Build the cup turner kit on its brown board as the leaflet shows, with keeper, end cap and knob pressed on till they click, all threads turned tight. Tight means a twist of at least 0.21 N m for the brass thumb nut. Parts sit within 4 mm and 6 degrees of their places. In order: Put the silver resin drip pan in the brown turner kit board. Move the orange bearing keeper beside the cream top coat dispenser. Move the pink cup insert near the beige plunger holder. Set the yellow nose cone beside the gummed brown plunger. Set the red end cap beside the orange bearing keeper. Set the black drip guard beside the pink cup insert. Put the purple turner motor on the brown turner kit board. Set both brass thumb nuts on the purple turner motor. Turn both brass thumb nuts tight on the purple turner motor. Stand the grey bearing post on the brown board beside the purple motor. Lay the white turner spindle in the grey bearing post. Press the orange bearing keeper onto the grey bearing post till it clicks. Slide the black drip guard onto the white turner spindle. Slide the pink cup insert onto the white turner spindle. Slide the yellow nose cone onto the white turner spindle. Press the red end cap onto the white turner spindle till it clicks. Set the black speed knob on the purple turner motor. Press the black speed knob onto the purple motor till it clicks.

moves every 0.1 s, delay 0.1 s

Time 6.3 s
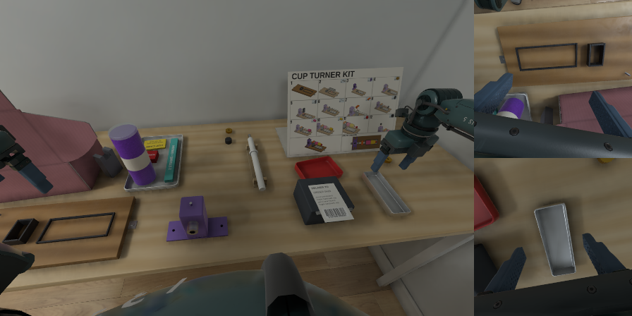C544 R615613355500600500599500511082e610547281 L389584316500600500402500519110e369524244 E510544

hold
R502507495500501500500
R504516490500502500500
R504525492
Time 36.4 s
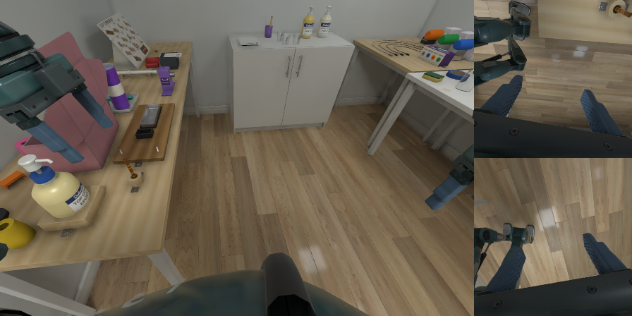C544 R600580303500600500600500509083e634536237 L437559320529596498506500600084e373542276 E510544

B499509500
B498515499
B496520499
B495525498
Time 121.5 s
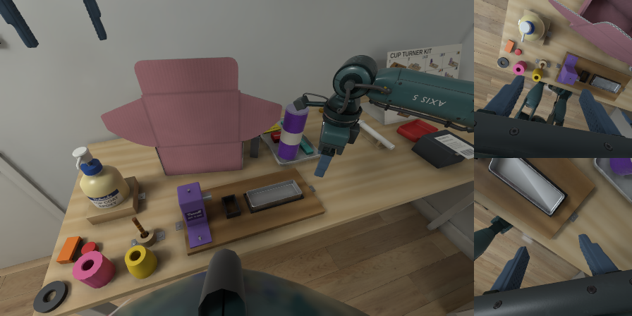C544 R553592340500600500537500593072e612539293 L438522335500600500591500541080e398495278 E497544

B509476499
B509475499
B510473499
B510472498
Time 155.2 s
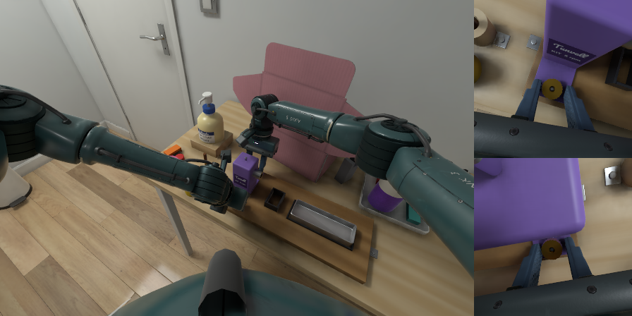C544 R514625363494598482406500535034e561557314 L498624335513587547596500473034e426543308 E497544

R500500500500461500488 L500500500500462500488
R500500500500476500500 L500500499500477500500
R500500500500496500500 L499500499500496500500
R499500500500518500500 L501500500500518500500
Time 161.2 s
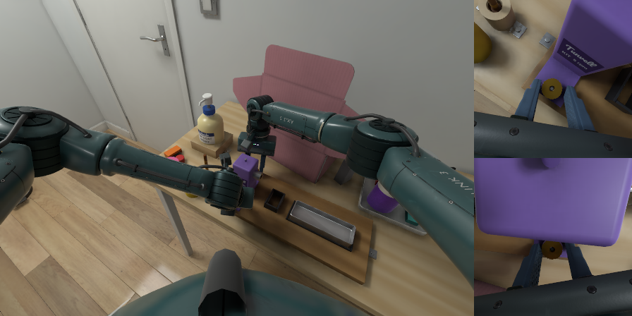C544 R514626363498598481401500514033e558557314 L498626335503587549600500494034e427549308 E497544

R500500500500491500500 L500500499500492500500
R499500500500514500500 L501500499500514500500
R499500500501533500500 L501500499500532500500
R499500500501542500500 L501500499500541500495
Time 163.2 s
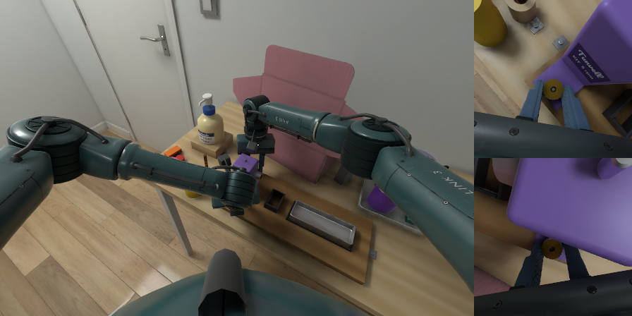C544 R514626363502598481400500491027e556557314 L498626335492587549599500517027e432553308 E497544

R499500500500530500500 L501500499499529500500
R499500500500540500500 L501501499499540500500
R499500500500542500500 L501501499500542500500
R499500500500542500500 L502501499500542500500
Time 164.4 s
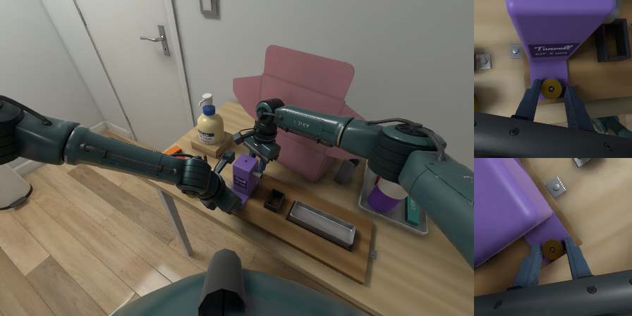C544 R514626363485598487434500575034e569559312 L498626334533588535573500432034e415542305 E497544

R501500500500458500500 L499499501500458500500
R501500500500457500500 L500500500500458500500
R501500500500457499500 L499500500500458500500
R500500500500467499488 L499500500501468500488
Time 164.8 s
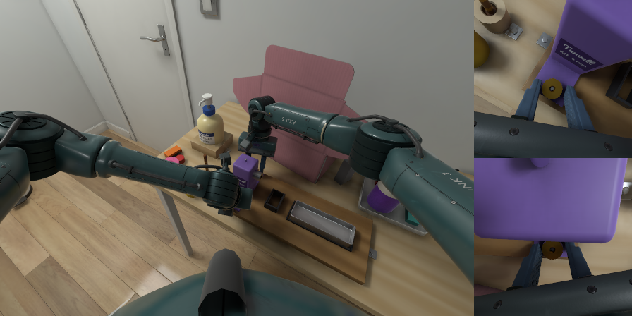C544 R514626363496598481402500521034e560558313 L498626335506588548599500487034e425551307 E497544

R500500500500483500500 L499500500501483500500
R501500500500505500500 L500501500500505500500
R499500500500526500500 L501501500499526500500
R499500500500539500500 L501501500500539500500
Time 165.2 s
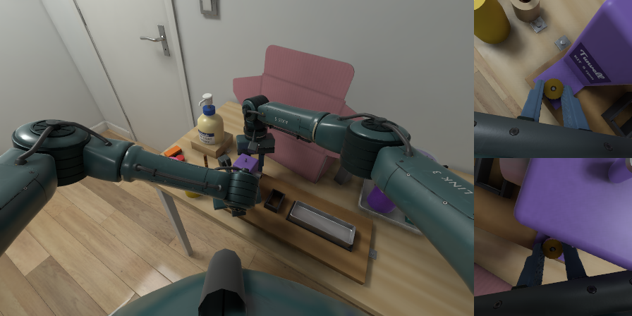C544 R514626363501598481400501495026e557557314 L498626335494587549599500513026e430554308 E497544

R499500500500543500500 L501501500500542500500
R499500500500543500500 L502501500500543500500
R499500500500542500500 L502501500500542500500
R499501500500543500500 L502501499499542500500
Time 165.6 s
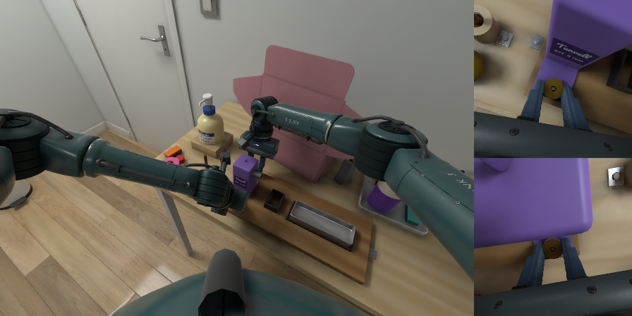C544 R515626363490598484415500553025e564558313 L498626335522587544589500455025e418547306 E497544

R499501500500542500500 L502501499499541500500
R499501501500533500500 L502501499500532500500e507470502
R499501500500517500500 L502501500501516500500
hold
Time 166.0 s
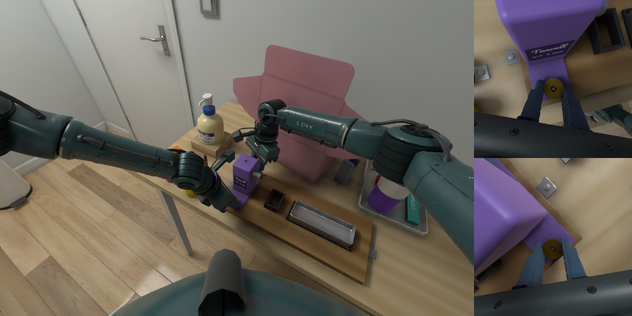C544 R514626363483598492458500591025e572559312 L498626335542587525551500414025e415536305 E497544

hold
R499501500500483500510 L502501499500484500510e492522499
R499500500500466500509 L502501499500467500509
R500500500500458500500 L502501500500459499500
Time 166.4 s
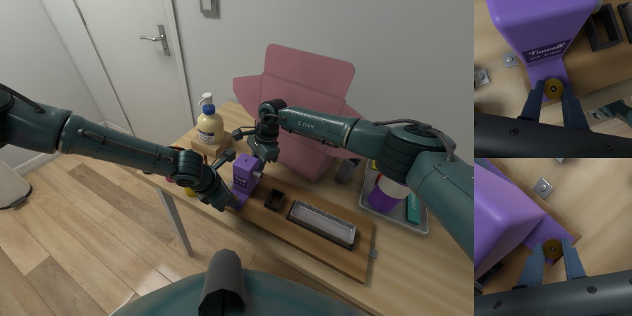C544 R514626363484598490448500585032e569559312 L498626335538588530561500421030e414542305 E497544

R502500500500457500500 L500500502500458499500
R501500500500457500500 L500499501500458500500
R500500500500457500500 L499500500500458500500
R501500500500457500500 L499500500501458500500
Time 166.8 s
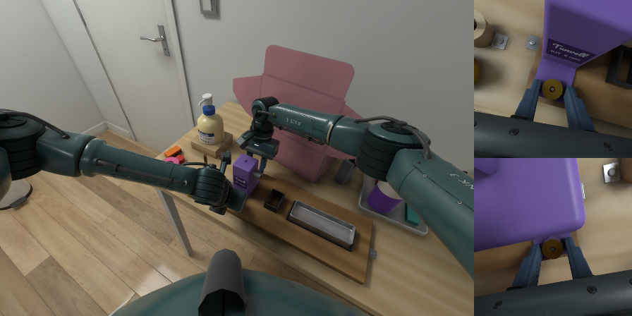C544 R514626363492598483411500545034e563558313 L498626335518588545593500463034e419549306 E497544

R501500500500459500488 L499500500501460500488
R500500500500473500500 L500500500500474500500
R500500500500491500500 L500500500500492500500
R499500501500514500500 L501500500500514500500
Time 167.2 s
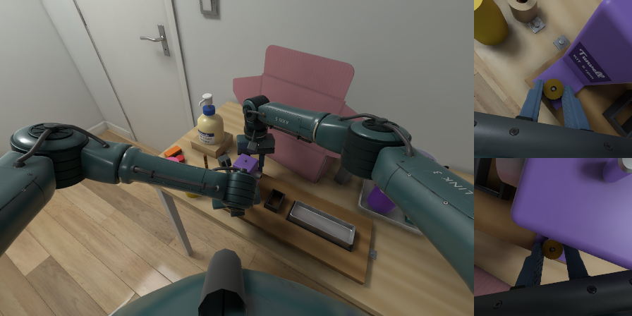C544 R514626363502598481400500492027e557557314 L498626335492587548599500516027e431555308 E497544

R499500501500533500500 L501500500500532500500
R499500501500542500495 L501500500500542500495e470481496
R499500501500544500500 L502500500499543500500
R499500501500544500500 L502500500499542500500
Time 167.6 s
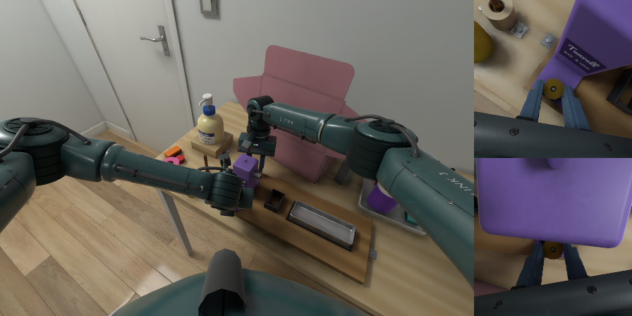C544 R514626363495598481404500529027e561558314 L498626335510587548598500479027e422551307 E497544

R499500501500544500500 L502500499500542500500
R499501501500543500500 L502501499500541499500
R499501501500540500510 L502501499500538499510
R500501501500514500507 L502500499500513500507
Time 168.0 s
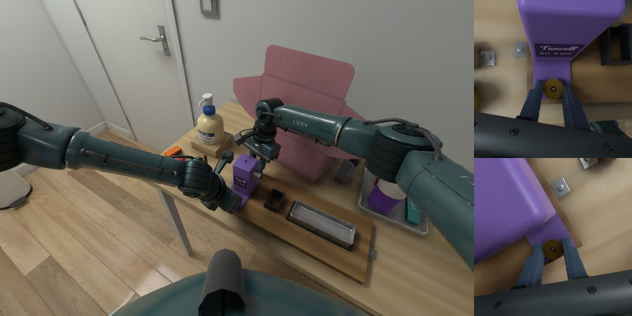C544 R514626363484598489446500584027e571559312 L498626335538587530561500421028e414539305 E497544

R500500500500480500500 L500500501500480500500
R500499499500462500500 L499500500500462500500e502528500
R500500499500457500500 L499500501501458500500
R501500500500457500500 L500499502501458500500
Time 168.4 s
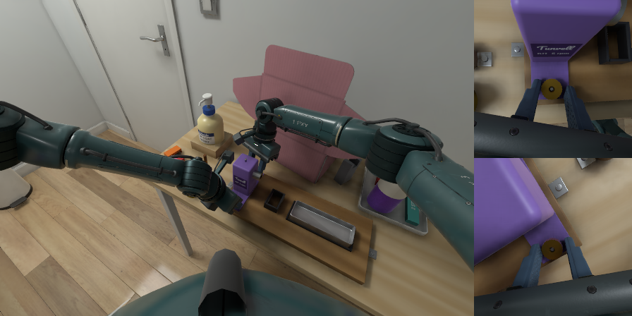C544 R514626363487598485425500566034e566559313 L498626335529588539581500441034e416548305 E497544

R500500500500457500500 L500500501500458500500
R500500500500458500500 L499500500500458500500
R500500500500459500488 L498500500500459500488
R501500500500471500500 L499500500500472500500
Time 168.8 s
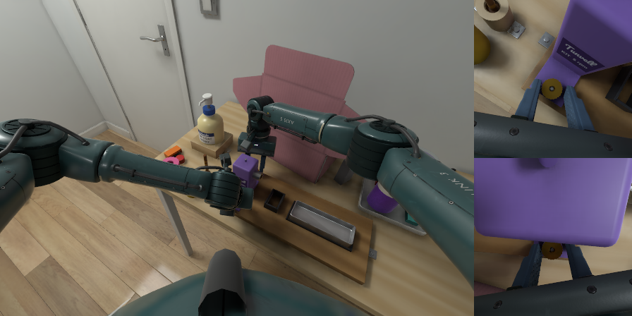C544 R514626363497598481401500516034e559558314 L498626335504587548600500492034e425554307 E497544

hold
R499500500500512500500 L501500499500512500500
R499500500500531500500 L501501500500531500500e478487498
R499500500500541500500 L502501499500541500500
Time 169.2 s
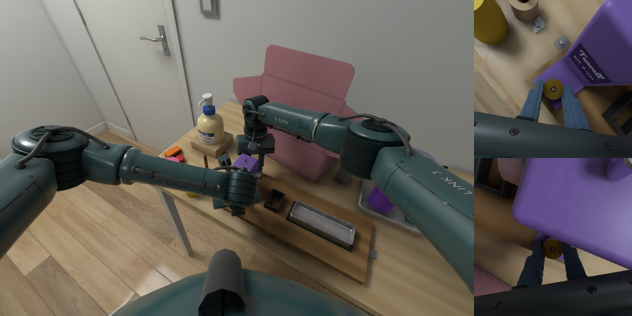C544 R514626363501598481400500498025e557558314 L498626335495587548600500510027e429556307 E497544

R499500500500543500500 L502501499500542500500
R499500500500543500500 L502501499500542500500
R499500500500543500500 L502501499499542500500
R499500500500542500500 L502501499499542500500
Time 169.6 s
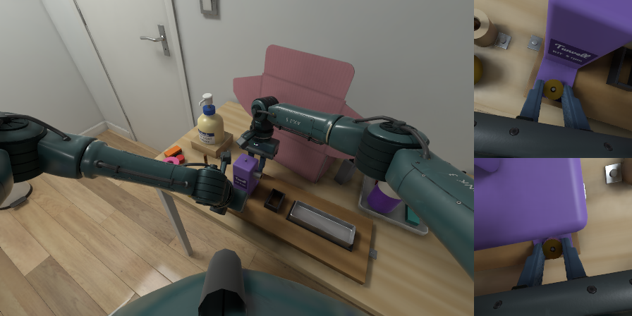C544 R515626363488598485423501564025e567559313 L498626335527587541583501444027e415546305 E497544

R499500501500540500510 L502501498499539500510
R499500500500517500508 L501501498500516499507
R500500500500483500500 L501501499500483500500
R501500500500463500500 L499500501500463500500
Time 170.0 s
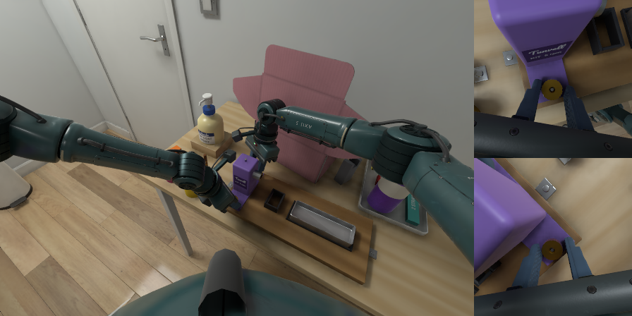C544 R514626363484598490450501586033e570559312 L498626334539588528559500419037e413542304 E497544

R501500500500457500500 L499499502501458500500
R501501500500457500500 L499499502501458500500
R500500500500457500500 L500500501500458500500
R500500500500457500500 L499500500500458500500
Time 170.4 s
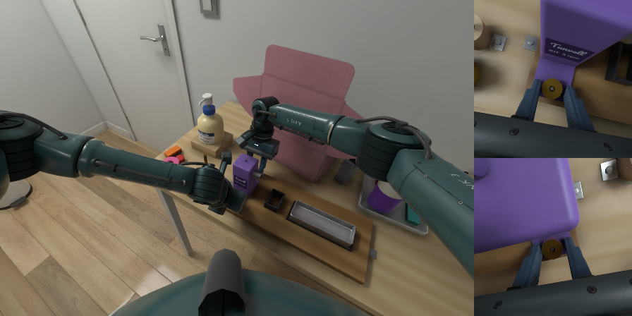C544 R514626363493598483409500540033e561558313 L498626335516587546595500468034e421551306 E497544

R501500500500458500488 L499500500500459500488
R501500500499470500500 L499500500500470500500
R500499500500487500500
R499500500500509500500 L501500499500510500500
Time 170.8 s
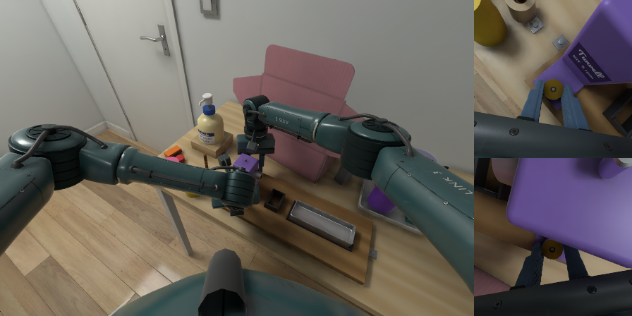C544 R514626363502598481400500493027e556557314 L498626335493587548599500515026e430556307 E497544

R499500500500530500500 L501500499500529500500
R499500500500541500500 L502501499500540500500
R499500500501543500500 L502501499500542500500
R499500500501542500500 L502501499500542500500
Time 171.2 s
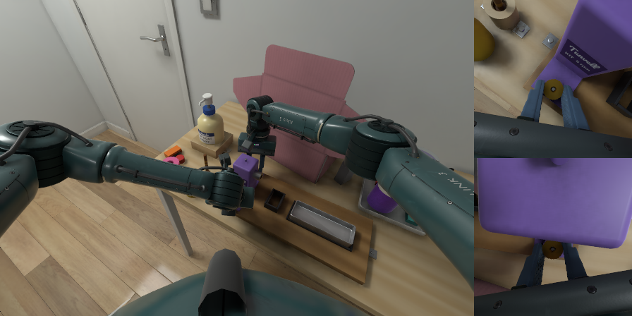C544 R515626363495598481404501527026e560558313 L498626335509587548598500482025e423553307 E497544

R499500500500543500500 L502501499499542500500
R499500500500543500500 L502501499499542500500
R499500500500541500510 L502501498499541500510
R499500500500519501507 L502501499500519499508
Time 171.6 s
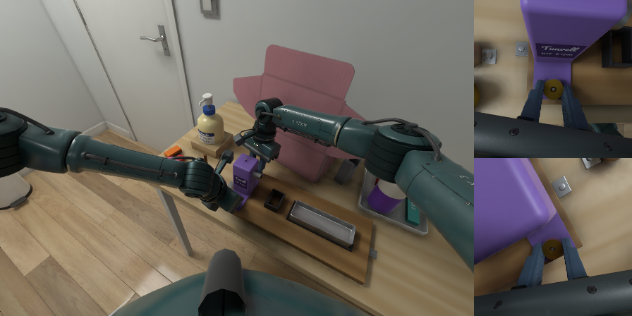C544 R515626363486598488438500579026e569559312 L498626335534588534569501428025e413544304 E497544

R500500500500486501500 L501501499500486499500
R501500500499464500500 L499500501500464500500e503525500
R500500500499458499500 L499499502500458500500
R501500500500457500500 L499499501500458500500
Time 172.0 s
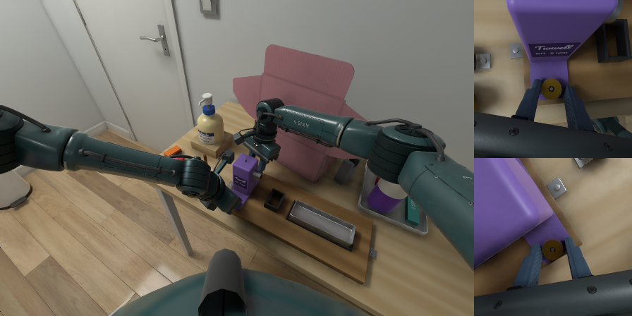C544 R514626363487598486427500568033e565559313 L498626335530587538579500439033e415549305 E497544

R501500500500457500500 L499499501501458500500
R501500500500458500500 L500500501501458500500
R500500500500457500488 L499500500500458500489
R501500500500468500500 L499500499500469500500
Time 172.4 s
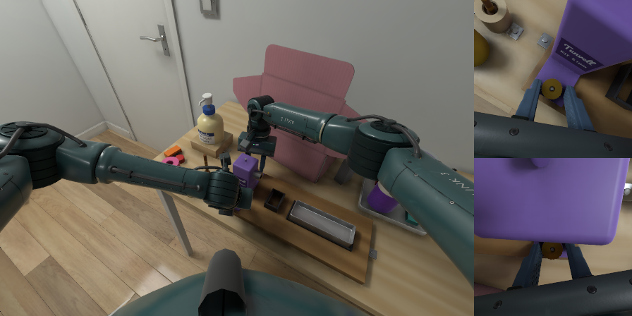C544 R514626363497598481402500519033e559558314 L498626335506587549599500489033e424555306 E497544

R500500500500485500500 L500500499500486500500
R499500500500508500500 L501500500500508500500
R499500500500528500500 L501501500499528500500
R499500500500540500500 L502501500500539500495
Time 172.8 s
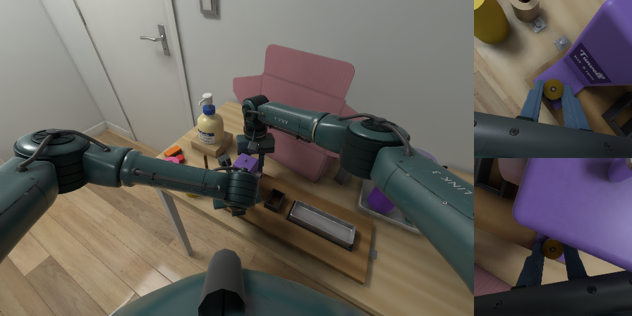C544 R514626363501598481400501496027e557558314 L498626335494587549599500512027e429557307 E497544

R499500500500543500500 L502501500500542500500
R499500501500542500500 L502501499500542500500
R499500501500543500500 L502500499499543500500
R499500501501543500500 L502500499499542500500
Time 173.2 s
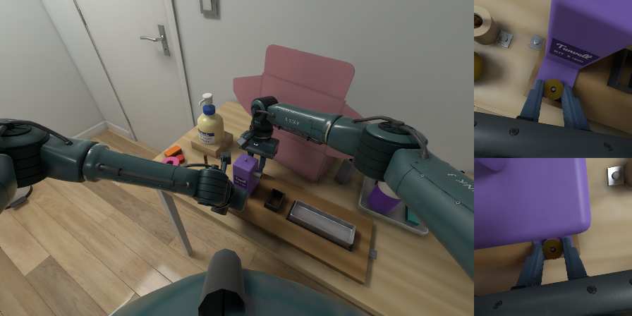C544 R514626363489598484420501560027e566559313 L498626335525587542585501448026e414548304 E497544

R499500501501542500500 L502501498500541500500e495471500
R499500501500532500500 L502500499500531499500
R499500501500515501500e505500500 L501500499500515499500e504485502
hold
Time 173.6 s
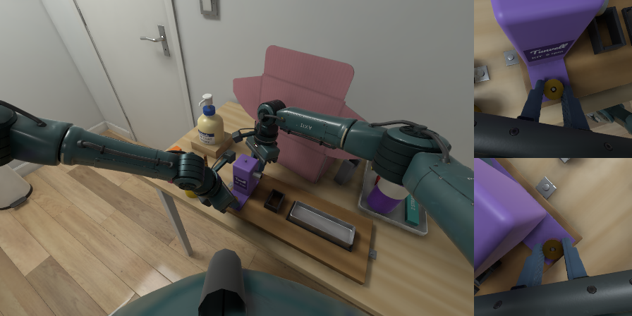C544 R514627363483598492459501591027e572560312 L498627335542588525551500414025e413541304 E497544

hold
hold
R500500500500482500510 L502500499500483500510
R500500500500464500507 L501500499500466500509e498531498
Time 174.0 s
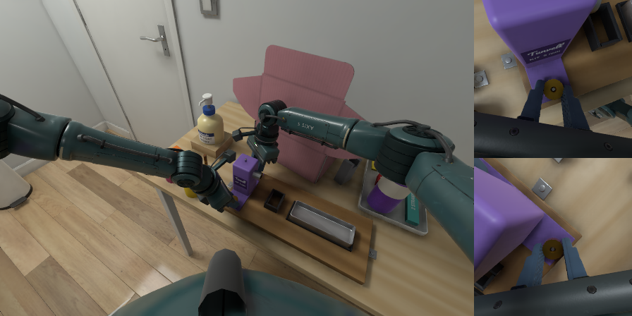C544 R514626363482598492459501591027e571559312 L498626335542588524550500413025e413540304 E497544

R500500500500458500500 L501500500500459499500
R500500500500457500500 L498500502500457499500
R500500500500457500500 L500499501500457500500
R501500500500458500500 L500500500500458500500
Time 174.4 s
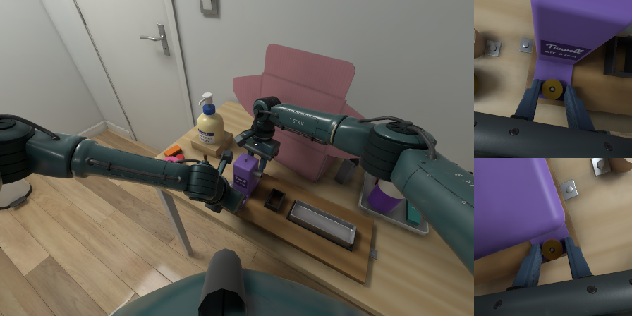C544 R514626363489598484418500557034e565558313 L498626335524587542587500451034e416550305 E497544

R501500500500457500500 L499500500500459500500
R501500500500460500488 L499500500500461500488
R500500500500475500500 L500500500500475500500
R500500500500493500500 L500500500501494500500
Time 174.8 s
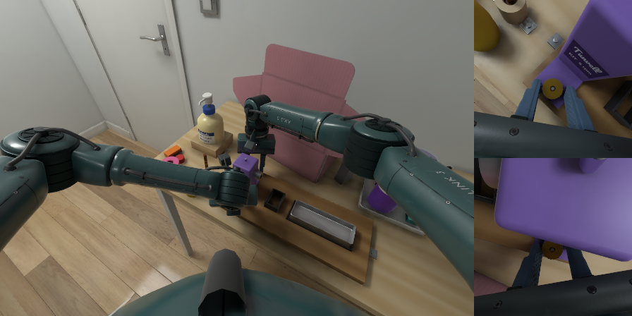C544 R514626363501598481400500499030e557557314 L498626335496588548600500509032e428557307 E497544

R499500500500516500500 L501500500500516500500
R499500500500534500500 L501501500500533500500
R499500500500542500500 L502501500500542500495
R499500500500543500500 L502501500500543500500
